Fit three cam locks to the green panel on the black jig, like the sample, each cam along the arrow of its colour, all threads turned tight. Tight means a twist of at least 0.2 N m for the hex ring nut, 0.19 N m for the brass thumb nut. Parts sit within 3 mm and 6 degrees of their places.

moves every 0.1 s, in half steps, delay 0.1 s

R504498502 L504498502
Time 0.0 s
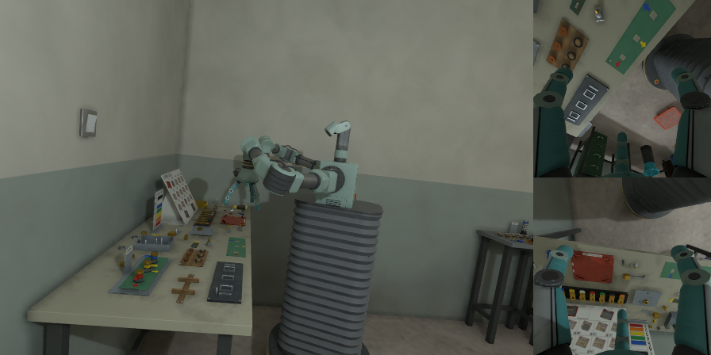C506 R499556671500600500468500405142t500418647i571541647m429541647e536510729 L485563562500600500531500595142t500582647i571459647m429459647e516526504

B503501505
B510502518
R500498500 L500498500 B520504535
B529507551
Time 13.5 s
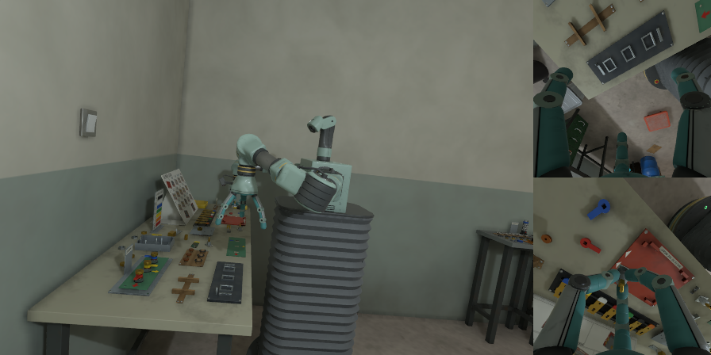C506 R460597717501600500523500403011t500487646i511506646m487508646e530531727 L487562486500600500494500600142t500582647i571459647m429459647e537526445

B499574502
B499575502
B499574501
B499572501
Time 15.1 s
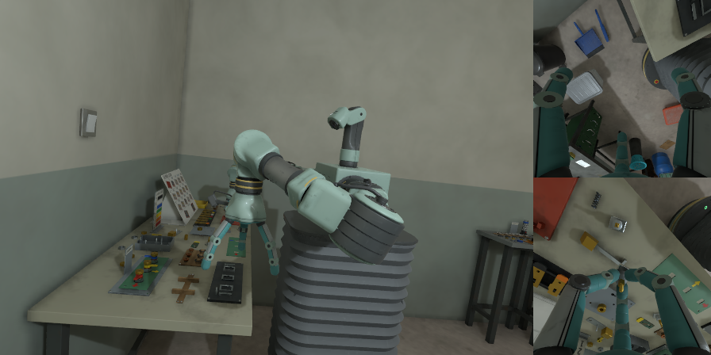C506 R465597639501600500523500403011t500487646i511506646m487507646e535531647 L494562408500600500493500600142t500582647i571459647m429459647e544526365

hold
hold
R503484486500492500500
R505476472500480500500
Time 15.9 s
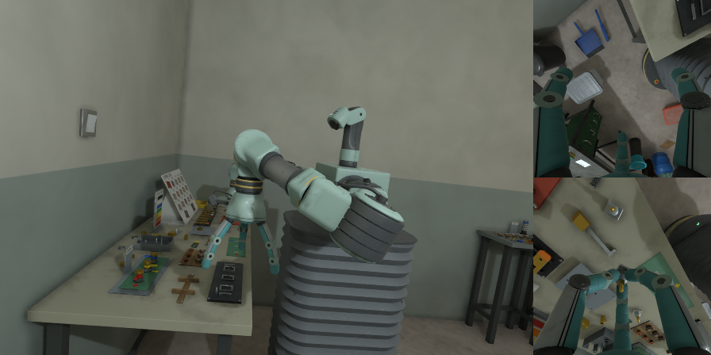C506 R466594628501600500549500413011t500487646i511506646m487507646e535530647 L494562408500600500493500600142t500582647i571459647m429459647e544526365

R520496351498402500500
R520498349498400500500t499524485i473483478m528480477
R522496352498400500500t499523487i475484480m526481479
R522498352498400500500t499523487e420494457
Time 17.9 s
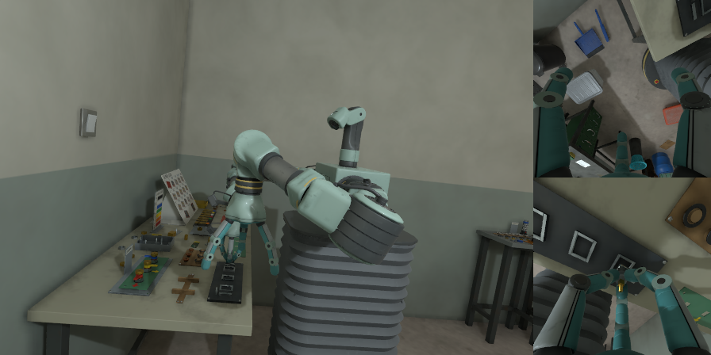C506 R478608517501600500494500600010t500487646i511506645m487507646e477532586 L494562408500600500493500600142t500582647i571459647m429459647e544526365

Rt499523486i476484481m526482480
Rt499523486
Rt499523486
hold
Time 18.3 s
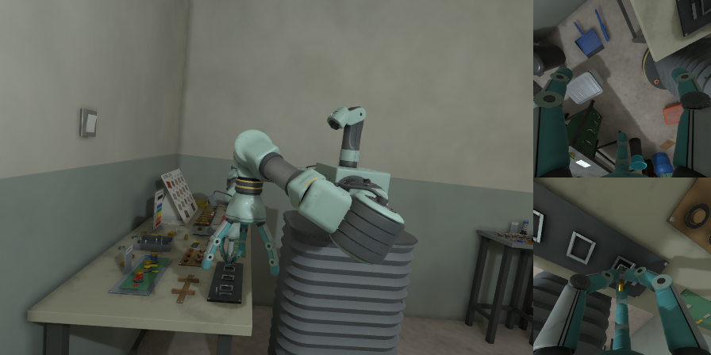C506 R478609517500600500494500600011t500487646i511506645m487507646e477533586 L494563408500600500493500600142t500582647i571459647m429459647e544526365

hold
R502498504
R501498506
hold
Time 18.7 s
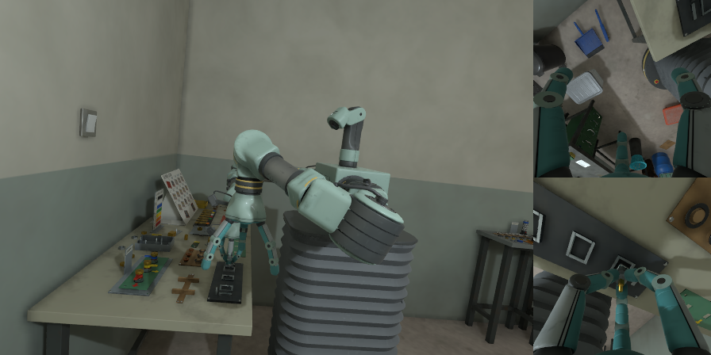C506 R478609517500600500494500600011t500487646i511506645m487507646e477533586 L494563408500600500493500600142t500582647i571459647m429459647e544526365

hold
hold
R504508500500498500500
R504518498500496500500
R504524496
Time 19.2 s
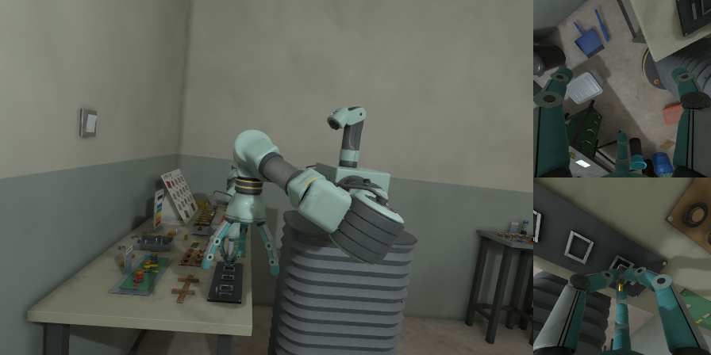C506 R478609518500600500494500600011t500487646i511506645m487507646e477533586 L494563408500600500493500600142t500582647i571459647m429459647e544526365

R502522498
Rt499524485
R502504502t499524485
Rt499524485
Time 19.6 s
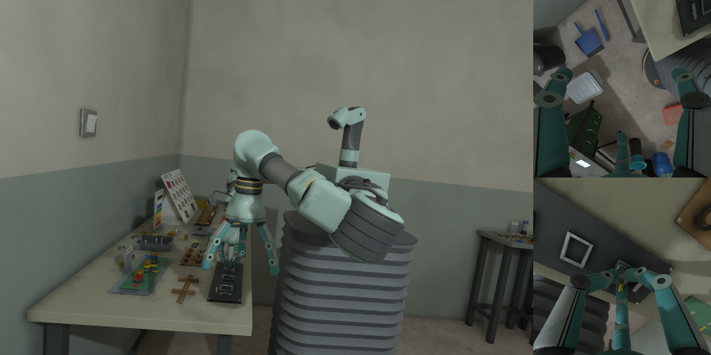C506 R479613517500600500492500600011t500487646i511506645m487507646e477536585 L494563408500600500493500600142t500582647i571459647m429459647e544526365

Rt499524485
Rt499524485
Rt499518490i481487487m521485486 L504500500
Rt500506497i493495496m508495496 L513510495
Rt500499500i501500500m499500500 L526526487500498500500
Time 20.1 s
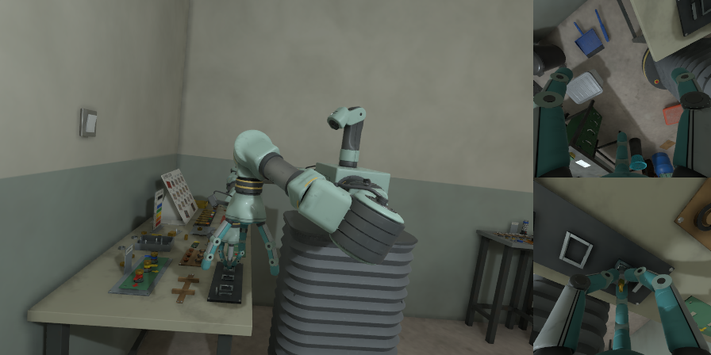C506 R479613517500600500492500600011t500487646i511506646m487507646e477536585 L494563407500600500493500600142t500582647i571459647m429459647e544526365

Rt500498500i502501500m498501500 L545550475500494500500
Rt500497500i502501500m497501500 L558568464500492502500
R502500502t500497500i503502500m497502500 L567576459500490502500
R502496502t500491500i508505500m493504500 L565574459500492500500
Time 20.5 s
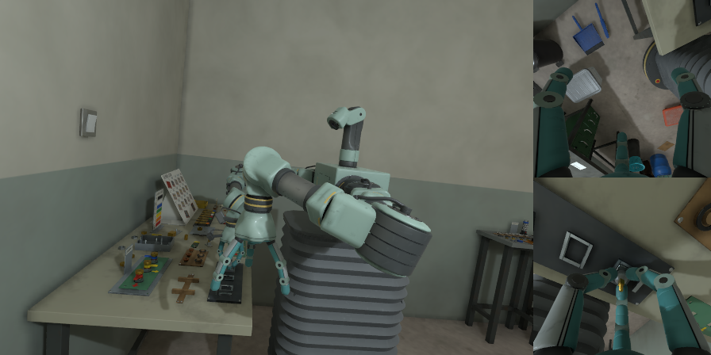C506 R479613517500600500492500600018t500483646i514508646m484509647e477536585 L503574401500600500489500599142t500582647i571459647m429459647e559530361

R502480502m495504500 L554560470500494500500
R500460504 L539542478500496500500
R497430510498506500500 L521520490
R491414523500514500500
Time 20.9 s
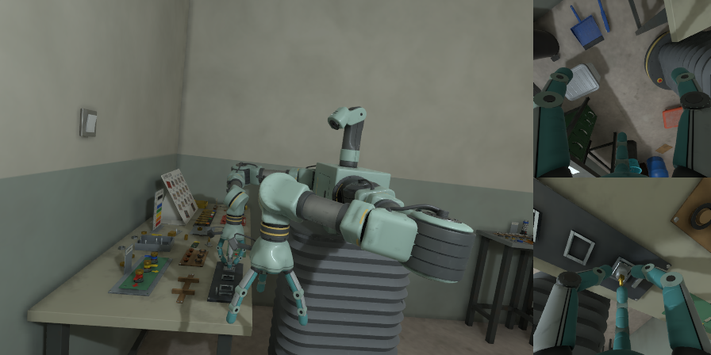C506 R478608517500600500493500600033t500475646i521512646m479513647e477532586 L510583396500600501486499599142t500582647i571459647m429459647e571529361

R474426556500528500500
R456454588500536500500
R444482613500544500500
R438492622500544500500
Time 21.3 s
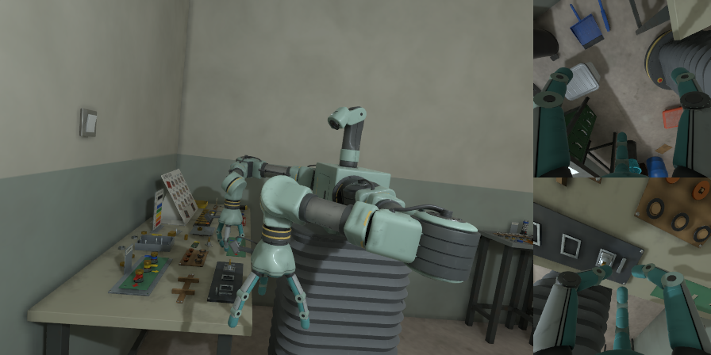C506 R473598527500600500509500600033t500475646i521512646m479513647e480526594 L511584396500600501486499599142t500582647i571459647m429459647e571529361

R438498624500546500500
R440498622500544500500
R441498620500544500500
R439498620500544500500
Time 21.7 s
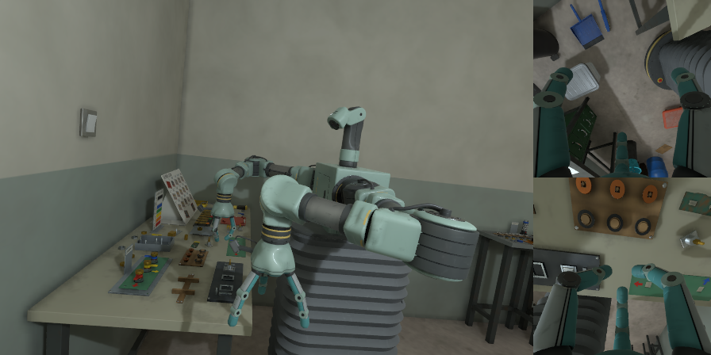C506 R462598549500600499536500593033t500475646i521512646m479513647e489526612 L510583396500600500486499599142t500582647i571459647m429459647e571529361

R438498622502544500500
R441502618502544500500 L502498502
R448512605502540500500
R459526584500534502500
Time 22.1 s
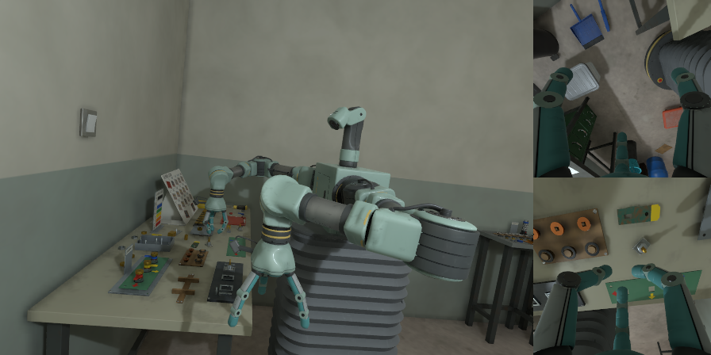C506 R452598571501600500560500580033t500475646i521512646m479513647e497526622 L510583396500600500486500599142t500582647i571459647m429459647e571529361

R476536552500522502500
R489536525500512502500
R497524506
hold
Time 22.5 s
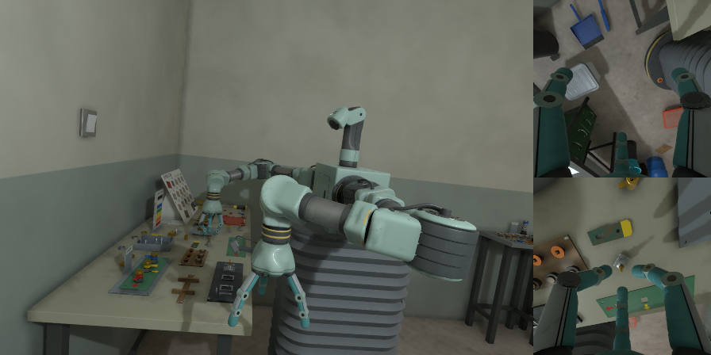C506 R447604580500600499570500571033t500475646i521512646m479513647e500530625 L510584396500600500486500599142t500582647i571459647m429459647e571529361

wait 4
L502496502
L504496502
R504498498
hold
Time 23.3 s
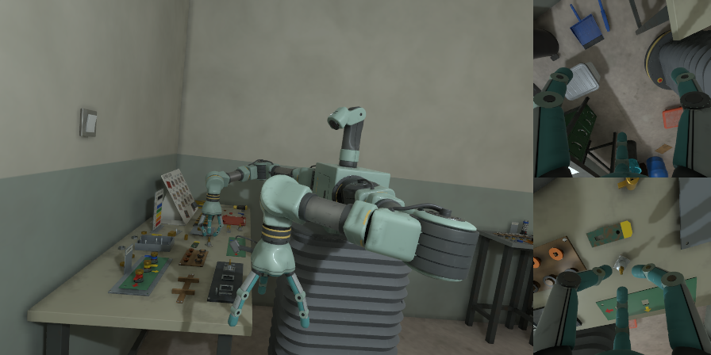C506 R447605579500600499570500571033t500475646i521512646m479513647e500531624 L511583396500600500486500599142t500582647i571459647m429459647e571529361

hold
hold
R500512502
R500526502502500500500
R502540502
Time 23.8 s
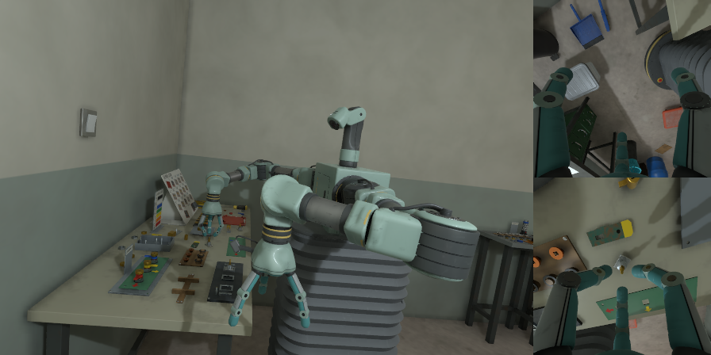C506 R447605579500600499570501571033t500475646i521512646m479513647e500531624 L511583396500600500486500599142t500582647i571459647m429459647e571529361

R502544500
R502538500
R502528500500500500500
R502514502
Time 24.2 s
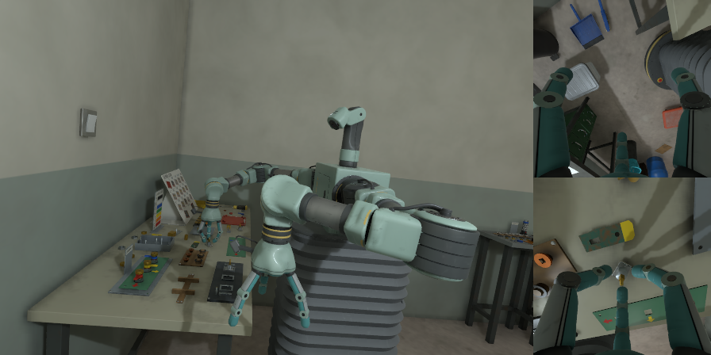C506 R447613579500600500570500571033t500475646i521512646m479513647e499535623 L511583396500600500486500599142t500582647i571459647m429459647e571529361

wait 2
R502498500
hold
Rt500504500i497499500m503498500
Rt500505500i496498500m504497500
Rt500505500m504497500
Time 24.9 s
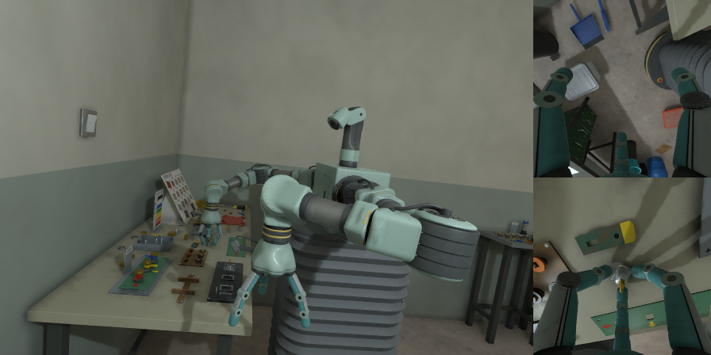C506 R447615579500600500570500571030t500477646i520512646m480512647e499536623 L511583396500600500486500599142t500582647i571459647m429459647e571529361

Rt500505500i496498500m504497500
Rt500505500i496498500m504497500
Rt500505500m504498500
Rt500505500i496498500m505498500
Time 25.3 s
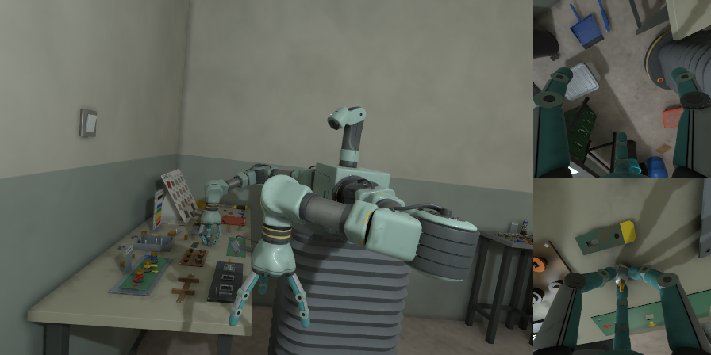C506 R447615579500600500570500571020t500482646i516510646m484509647e499536623 L511583396500600500486500599142t500582647i571459647m429459647e571529361

Rt500505500i496498500m505498500
Rt500499500m500500499
Rt500506497i493495496m509494495
Rt500519489i478487484m524485483
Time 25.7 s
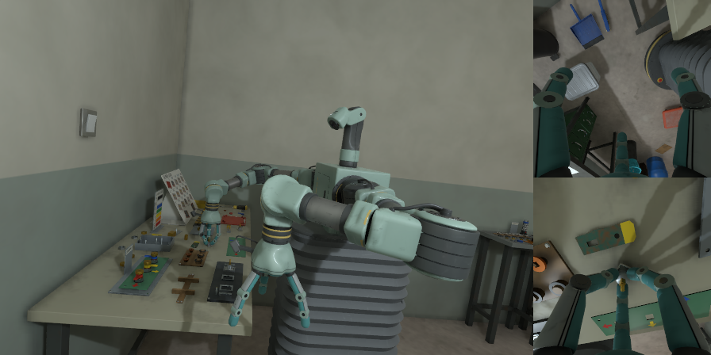C506 R447615579500600500570500571015t500486647i514508647m487508648e499536623 L511583396500600500486500599142t500582647i571459647m429459647e571529361

Rt500524485i473484479m530483478
R502494500i474485480
R502476500m527484479
R502454500t500522487
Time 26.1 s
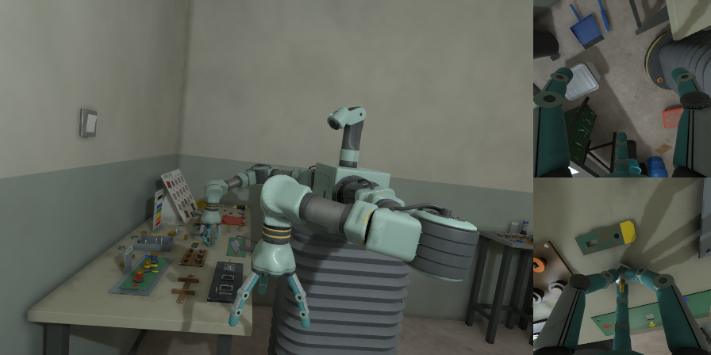C506 R447615579500600500570500571011t500487646i512507645m489507646e499536623 L511583396500600500486500599142t500582647i571459647m429459647e571529361

R502420500500498500500m527483479
R505398492500496500500
R516400460500486500500t500523486i473484479m529482477
R531424419500478500500t500526483i469482475m532480473
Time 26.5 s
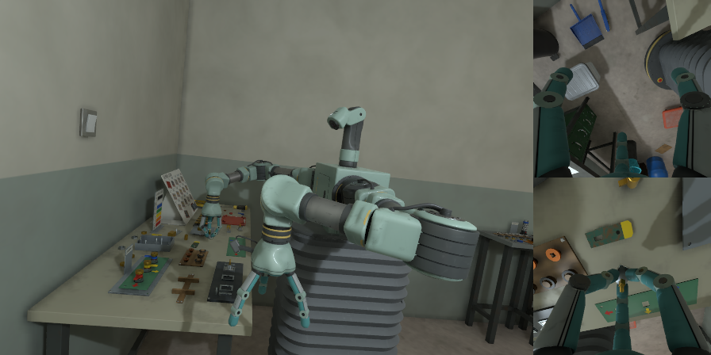C506 R447604579500600500570500572011t500487646i512507645m488507646e500530624 L511583396500600500486500599142t500582647i571459647m429459647e571529361

R545458384500472500500t500529480i467481470m535479468
R548480368500470500500t500530479i465480469m536478466
R551494363498468498500
R551498363498468498500
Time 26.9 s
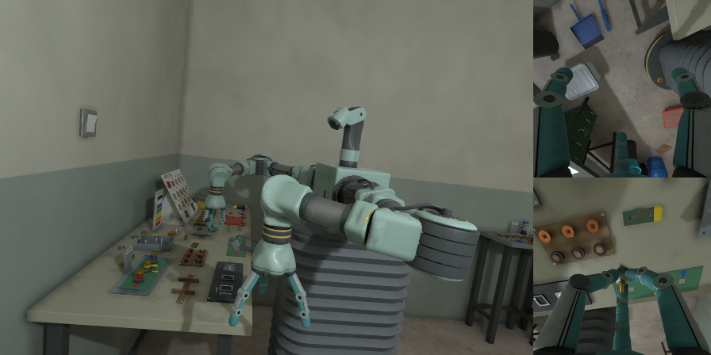C506 R453594562500600501558500581010t500487646i512507645m489507646e494525618 L511583396500600500486500599142t500582647i571459647m429459647e571529361

R551498363498470500500t500528481i468481472m534479470
R551498363500470500500t500523486i473485480m528482478
R551498363500470500500t500522487i475485481m527483479
R553498365500468500500
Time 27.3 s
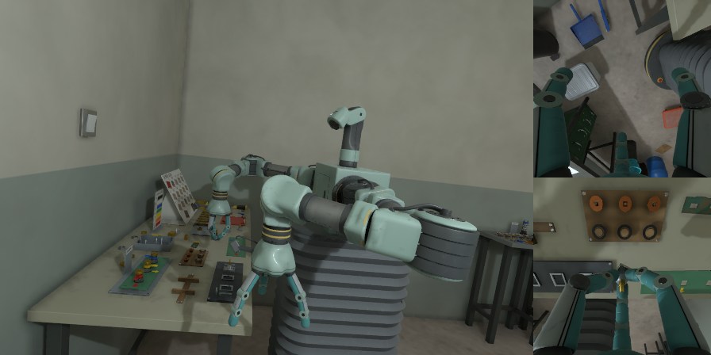C506 R462594533500600501539499592011t500487646i512507645m488507646e482525597 L511583396500600500486500599142t500582647i571459647m429459647e571529361

R551498365498468500500
R551498365498468500500 L502496502
R551498365498470500500
R551498365498470500500
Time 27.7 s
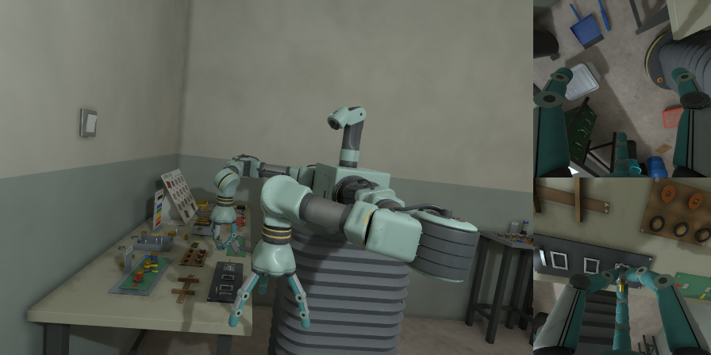C506 R470594512500600501523499597011t500487646i512507645m488507646e476525581 L511583396500600500486500599142t500582647i571459647m429459647e571529361

R551504367498470500500
R548516372498470500500
R538546406498472500500
R524570444498478500500
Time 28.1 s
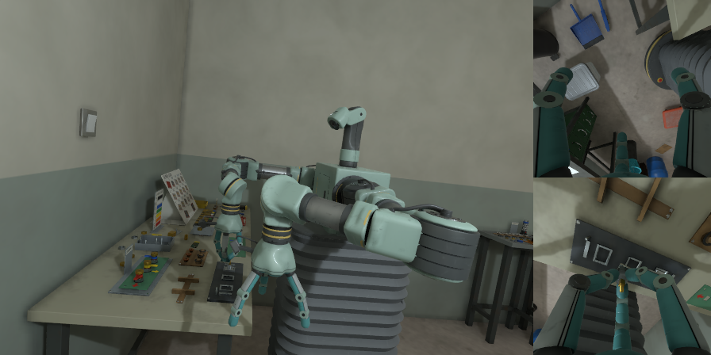C506 R478596487501600500504500600011t500487646i512507645m488507646e474526557 L511583396500600500486500599142t500582647i571459647m429459647e571529361

R510574479t500525484i471484477m530481475
R502556496498494502500t500528481i468482473m533479470
R502528502t500530479i466480469m535478466
Rt500526483i471483476m531480473
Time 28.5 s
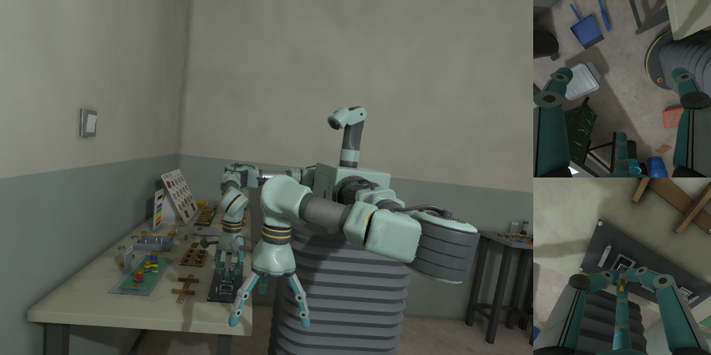C506 R481608479501600500494500600010t500487646i512507645m488507646e474534549 L511583396500600500486500599142t500582647i571459647m429459647e571529361

Rt500522486i475485481m526483479
hold
Rt500522487
hold
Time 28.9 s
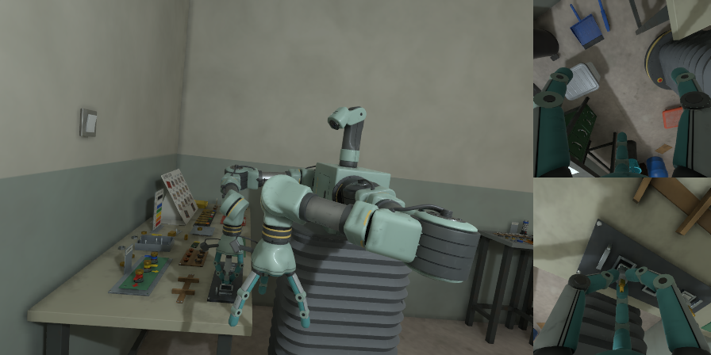C506 R481609479500600500494500600011t500487646i512507645m488507646e475535549 L511583396500600501486499599142t500582647i571459647m429459647e571529361

hold
hold
R502496504
hold
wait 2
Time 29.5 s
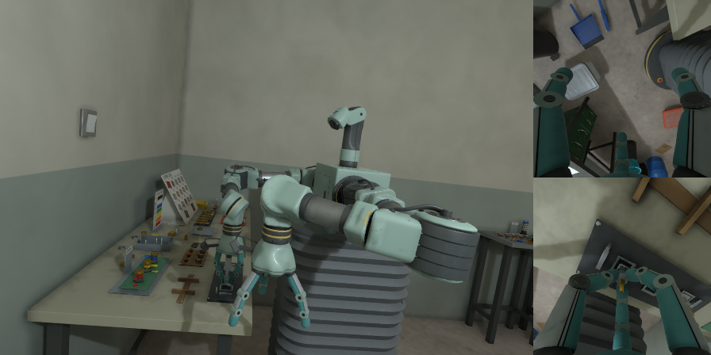C506 R481609480500600499494501600011t500487646i512507645m488507646e474535549 L511583396500600501486499599142t500582647i571459647m429459647e571529361

R502508502500502500500
R504518500
R504524500
R504522500500502500500
hold
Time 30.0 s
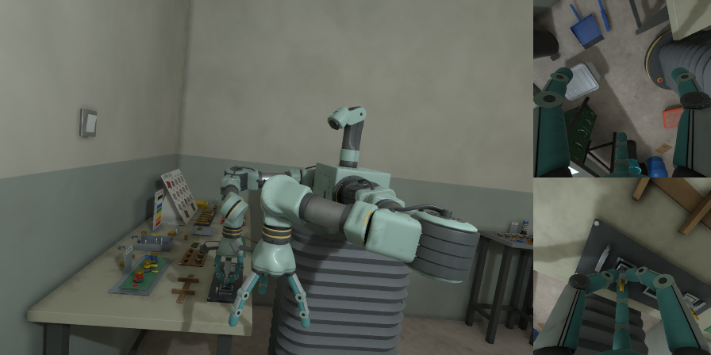C506 R481612480500600500495500600011t500487646i512507645m488507646e475537549 L511583396500600501486499599142t500582647i571459647m429459647e571529361

hold
R502498502
hold
hold
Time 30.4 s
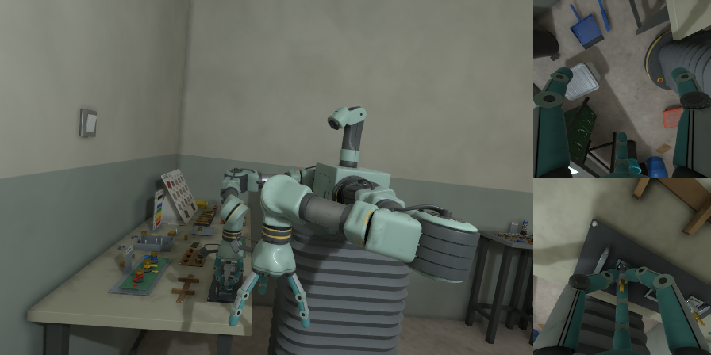C506 R481614480500600500495500600011t500487646i512507645m488507646e475538548 L511583396500600500486499599142t500582647i571459647m429459647e571529361

hold
Rt500517490i480488487m521486485
Rt500506497i493496496m508495496
Rt500499500i501500500m499500500
Rt500498500i502501500m498501500
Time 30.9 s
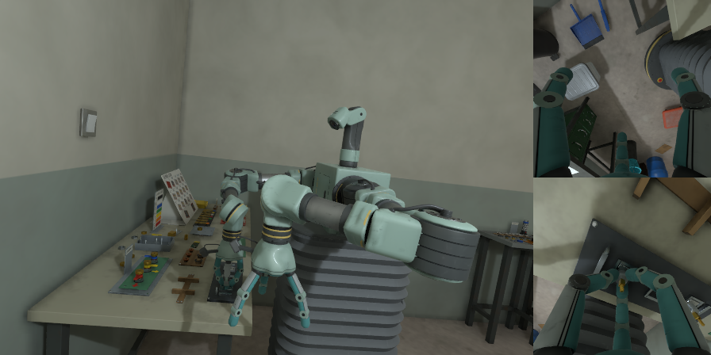C506 R481614480500600500495500600012t500486646i513507646m488507646e475538548 L511583396500600501486499599142t500582647i571459647m429459647e571529361

Rt500497500i502501500m498501500
Rt500496500i503502500m497502500
Rt500491500i508505500m492505500
R502498502i506504500m491505500
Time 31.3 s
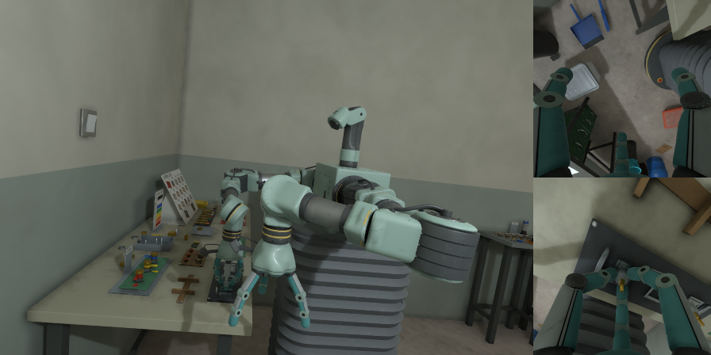C506 R481614480500600500495500600018t500483646i515509646m486508646e475538548 L511583396500600501486499599142t500582647i571459647m429459647e571529361

Ri504503501
Rm497502500
R502494502m500500501
R502480502i501500500m501499500
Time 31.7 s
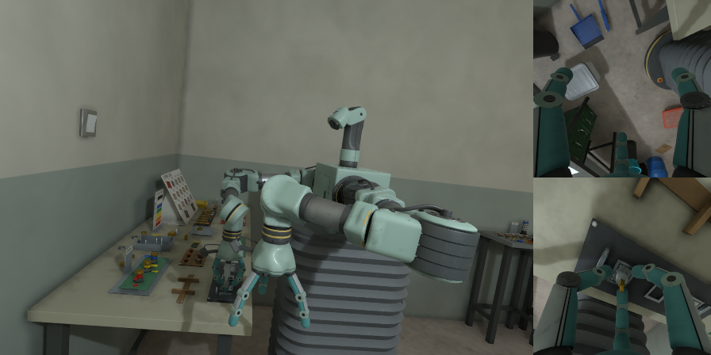C506 R481614480500600500495500600034t500475646i521512646m477513646e475538548 L511583396500600501486499599142t500582647i571459647m429459647e571529361

R502460502i501500500
R501426506500502500500
R500406518500506500500
R500414556500514500500
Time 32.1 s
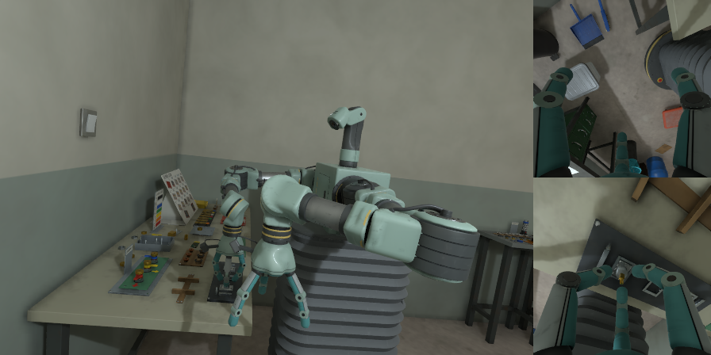C506 R481608480500600500496500600034t500475646i522512646m478512646e474534549 L511583396500600501486499599142t500582647i571459647m429459647e571529361

R497442598500520500500
R496472630500526500500
R495488642500528500500
R496496644500528500500e517504643
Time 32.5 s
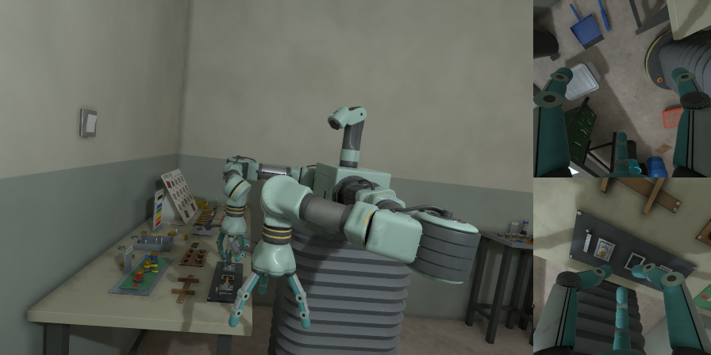C506 R481596494500600499506501600034t500475646i522512646m478512646e474526564 L511583396500600501486499599142t500582647i571459647m429459647e571529361

R496498644502526500500e527508642 Le496500500
R498500645502526498500e537506641
R497498642502526500500
R496500644500528500500
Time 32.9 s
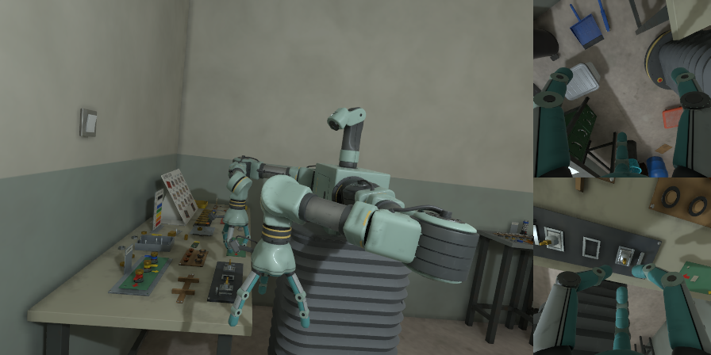C506 R480596519500600499523501597034t500475646i522512646m478512646e478527589 L511583396500600501486499599142t500582647i571459647m429459647e571529361

R496498644500528500500
R494496644500528500500
R496498644502526500500
R496498644502526500500
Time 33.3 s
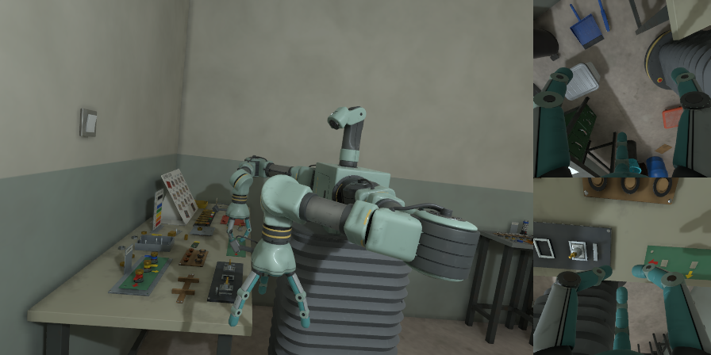C506 R479596545500600499539501592034t500475646i522512646m478512646e491526614 L511583396500600501486499599142t500582647i571459647m429459647e571529361

R496500644502526498500
R495498642500528500500
R497498642500528500500
R497498642500528500500
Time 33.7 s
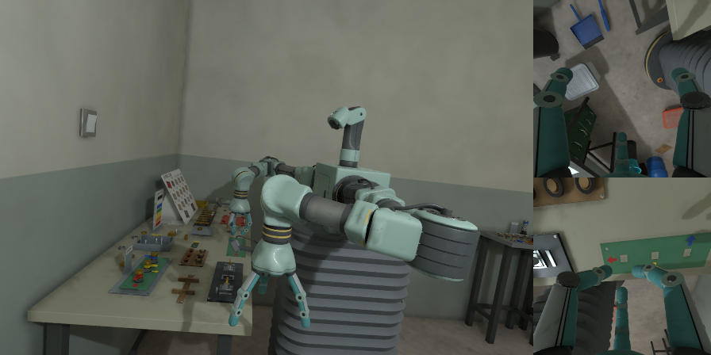C506 R479596570500600500554500584034t500475646i522512646m478512646e510526633 L511583396500600501486499599142t500582647i571459647m429459647e571529361

R496498644502526500500
R494498644502526500500
R497498642502526500500
R497498642500528500500
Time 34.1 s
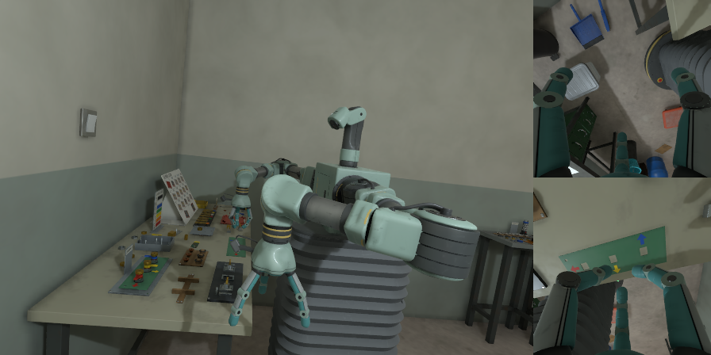C506 R478596596500600499567500574034t500475646i522512646m478512646e529527644 L511583396500600500486500599142t500582647i571459647m429459647e571529361

R497498642500528500500
R495498642500528500500
R495498642502526500500
R495498642502526500500
